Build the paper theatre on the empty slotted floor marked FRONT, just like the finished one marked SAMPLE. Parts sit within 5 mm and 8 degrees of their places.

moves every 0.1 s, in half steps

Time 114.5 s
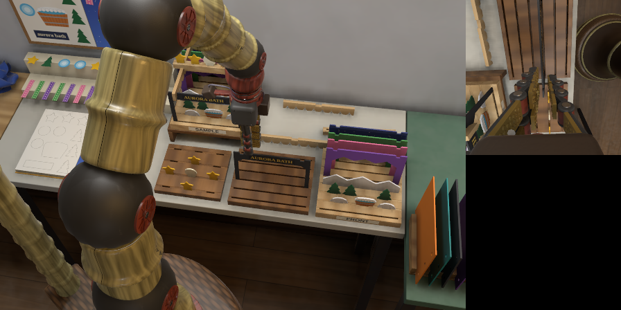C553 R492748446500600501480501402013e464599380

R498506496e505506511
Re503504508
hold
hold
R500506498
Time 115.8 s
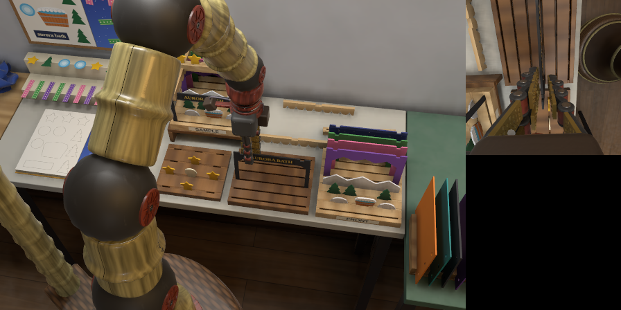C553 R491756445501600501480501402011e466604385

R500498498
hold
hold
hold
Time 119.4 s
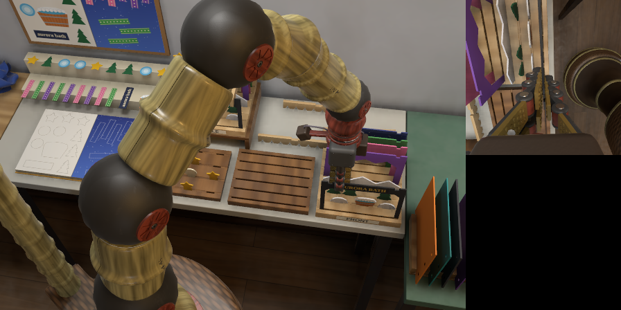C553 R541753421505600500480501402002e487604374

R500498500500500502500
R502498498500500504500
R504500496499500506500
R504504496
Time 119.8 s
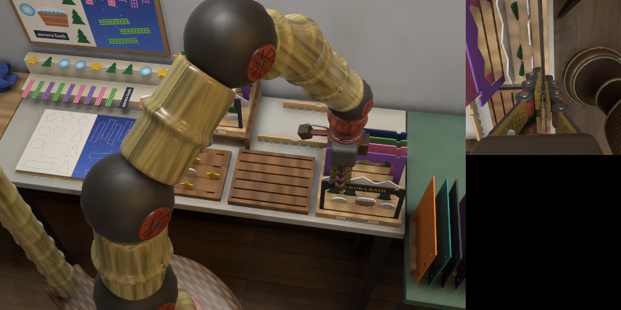C553 R541753421503600500480500402002e488605374

R504508496502500504500
R502510496
R502508496
R500504498
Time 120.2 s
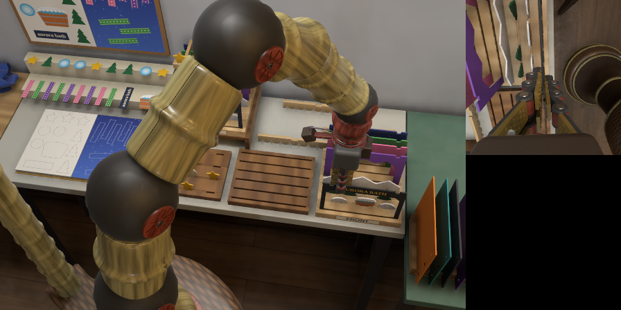C553 R542755421501600500480500402002e490606375

hold
hold
R498500498500500500510
R498500498500500500507
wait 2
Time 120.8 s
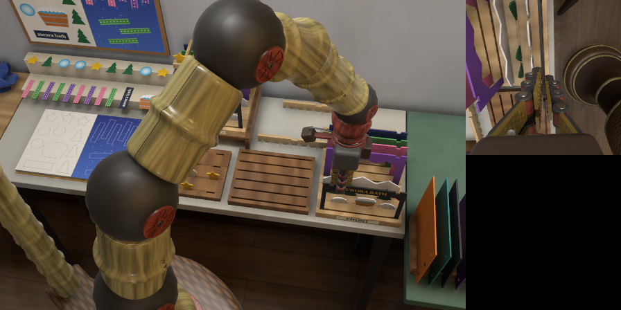C553 R542756421501600500480500402007e490606375

hold
R500496496
R500484496
R500464496
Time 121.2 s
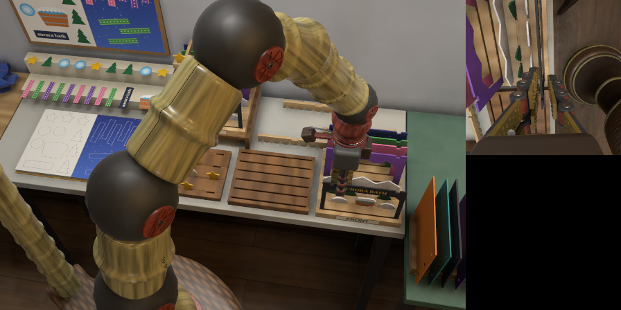C553 R542755420501600500480500402013e490606375

R499442508
R497426524
R494428550
R493446580502500500500
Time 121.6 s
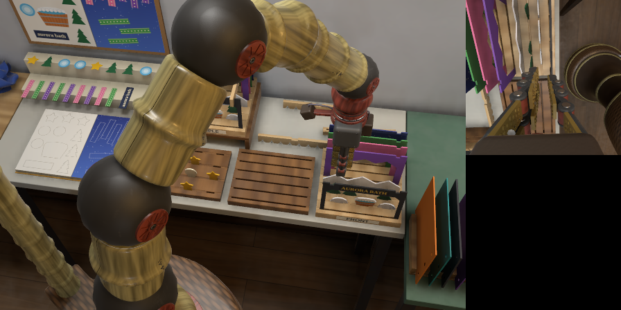C553 R541741427501600501480501402013e485601372

R490472604504500500500
R489492613506500501500
R487504615508500499506
R487514613508500499500
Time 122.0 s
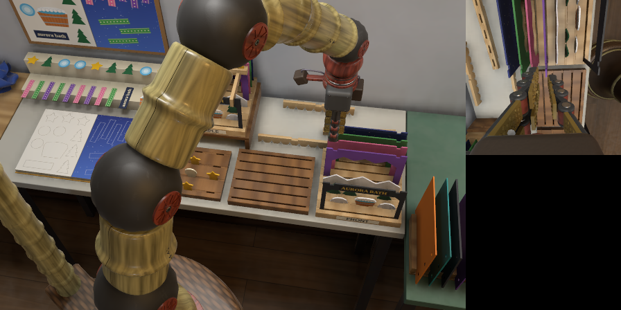C553 R539741450502600504480504402013e485605382

R487518611510500499500
R489524612510500499500
R489528612512500497500
R487532611512502497500
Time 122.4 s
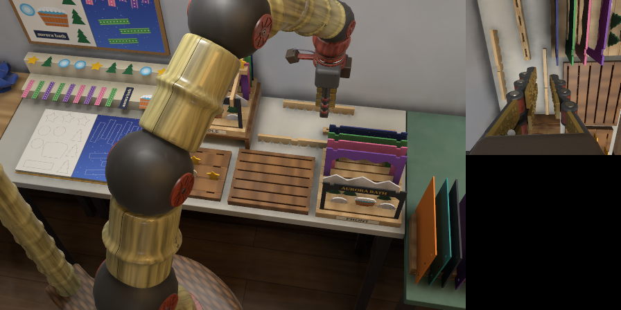C553 R537746473503600509480509403019e487614395

R488538607510502499500
R490544606508500499500
R491554600508500499500
R492566592
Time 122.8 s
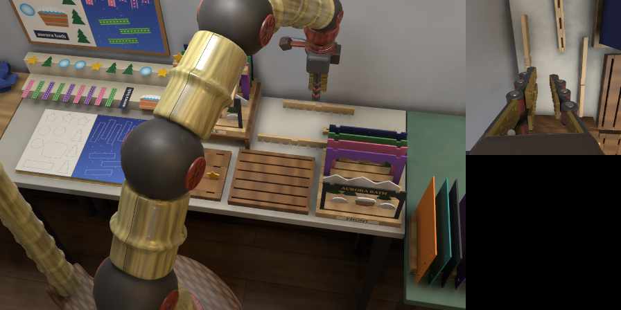C553 R535756494503599513479513403019e489626408

R492572572
R497570548
R497554524
R499538508
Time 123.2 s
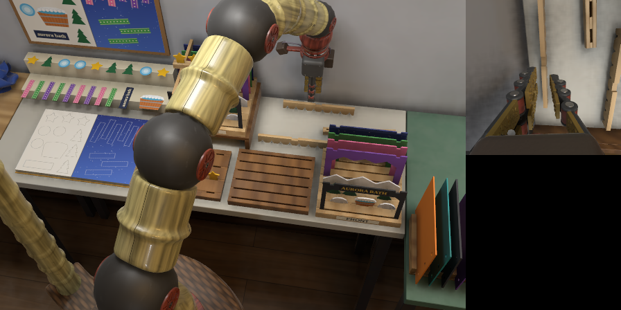C553 R535769504503599513479514403019e490639418

R500518500
R500506496
hold
hold
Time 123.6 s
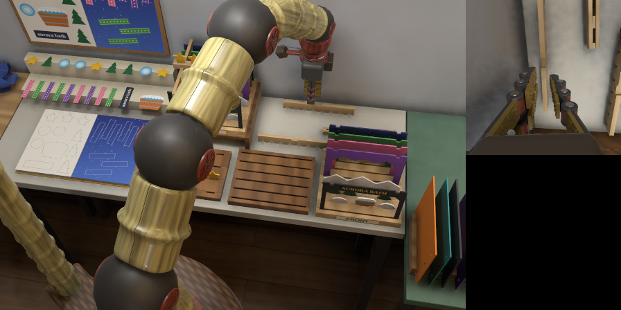C553 R535771504504599514479515403019e491641419

R500506498
R500516500
R500528500
R500528502
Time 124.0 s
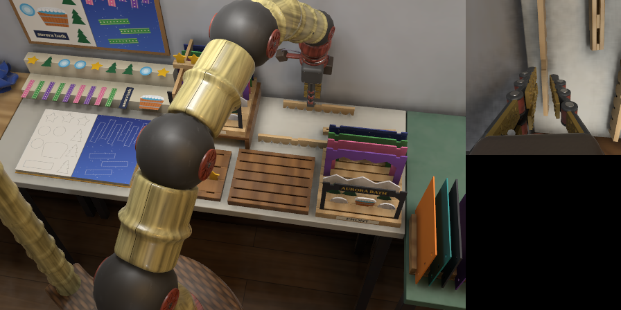C553 R535775505504599514479515403019e491643420

R500528500
R500524500
R500516500
R500512500502500500481
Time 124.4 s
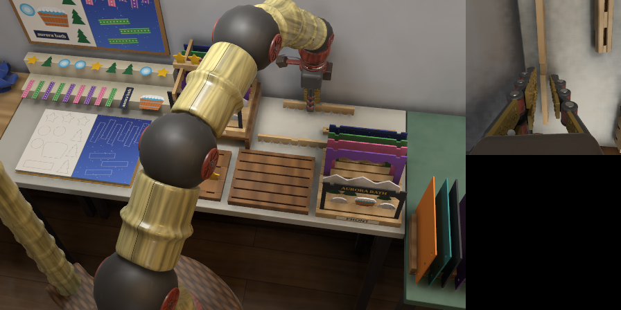C553 R535781505503599514479514403019e492647422

R500506500
R500502498
hold
hold
